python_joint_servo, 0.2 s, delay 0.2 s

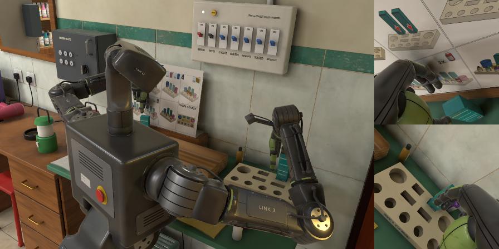R joints 64 40 -36 109 64 -96 21, 504 -171 1040, 1 -1 -100, 88 48 0, 82, tips 15 -2 124, 23 95 125, 6 95 125, -10 40 66, -21 39 59. L joints 101 82 -85 101 63 -85 57, 467 509 1039, 0 0 -100, -77 -63 0, 46, tips 15 -16 124, 23 -77 125, 6 -78 125, -10 -40 66, -21 -39 60. Torso joints 387. Base. Camera -384 -651 1559, 65 66 -39, 72 -69 4
right.servo_j([1.126, 0.692, -0.635, 1.901, 1.109, -1.672, 0.360])
right.gripper.move(0.082)
right.move_thumb(0.015, -0.002, 0.124)
right.move_index(0.023, 0.095, 0.125)
right.move_middle(0.006, 0.095, 0.125)
right.move_ring(-0.010, 0.040, 0.066)
right.move_little(-0.021, 0.039, 0.059)
left.servo_j([1.760, 1.432, -1.488, 1.768, 1.103, -1.476, 0.989])
left.gripper.move(0.046)
left.move_thumb(0.015, -0.016, 0.124)
left.move_index(0.023, -0.077, 0.125)
left.move_middle(0.006, -0.078, 0.125)
left.move_ring(-0.010, -0.040, 0.066)
left.move_little(-0.021, -0.039, 0.060)
torso.move(0.387)
base.move(0.000, 0.000, 0.000)

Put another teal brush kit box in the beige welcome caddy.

right.servo_j([0.976, 0.854, -0.552, 2.129, 1.301, -1.610, 0.265])
right.move_thumb(0.015, -0.003, 0.125)
right.move_ring(-0.010, 0.040, 0.065)
right.move_little(-0.021, 0.039, 0.060)
left.servo_j([1.758, 1.432, -1.489, 1.768, 1.102, -1.474, 0.990])
left.gripper.move(0.047)
left.move_little(-0.021, -0.040, 0.060)
